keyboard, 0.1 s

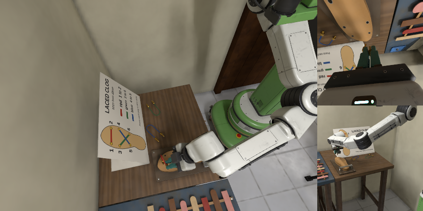R -4 672 127, -56 83 -10, 19 1 -98, 10. Base. Camera 790, -6 85 53, 100 7 0

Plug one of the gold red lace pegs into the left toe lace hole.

> f8 x10
